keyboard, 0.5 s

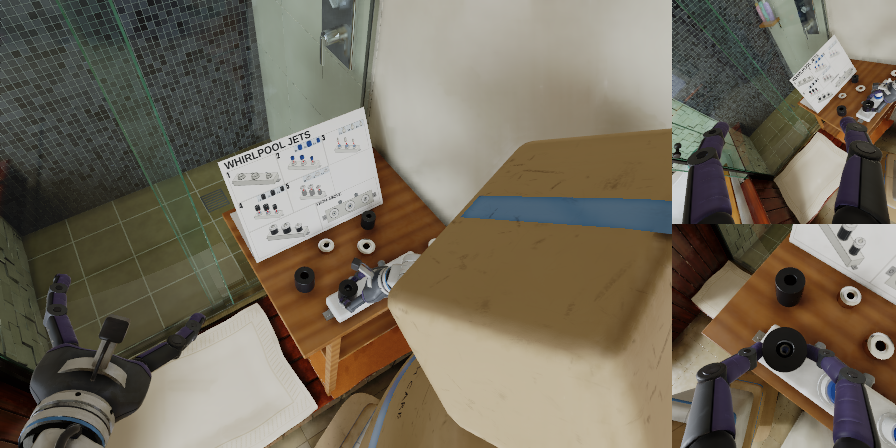R 61 945 455, -51 82 24, 43 0 90, 41, tips 0 -29 146, 0 29 147. L -217 453 197, -12 49 87, 90 42 -12, 126, tips 0 75 146, 0 -74 147. Base. Camera 1036, 2 82 57, 100 -3 0

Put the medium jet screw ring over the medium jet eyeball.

R> d1 f13 x15
